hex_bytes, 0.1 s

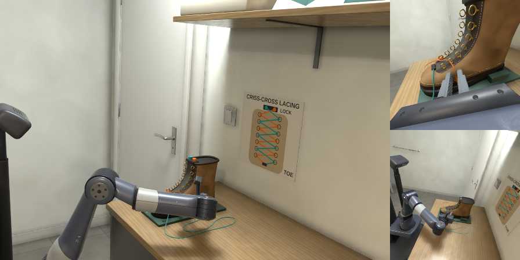R -10 561 1321, -34 28 90, 91 -16 39, 15. Base. Camera 642, 1 21 98, 100 -6 0

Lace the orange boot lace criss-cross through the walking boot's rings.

800800800800800800FFF800800800
